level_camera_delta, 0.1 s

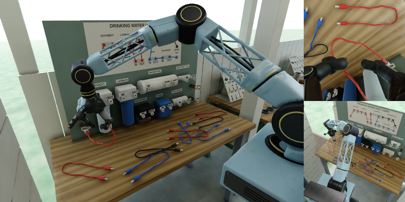R -267 427 694, 2 99 14, -97 -2 25, 26, tips 0 -25 158, 30 124 157, 0 24 160, -30 125 157. Base. Camera 636, -1 39 92, 100 3 0

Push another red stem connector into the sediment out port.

R503527459500534502501t500500500i500500500m500501500r500500500 B500500500
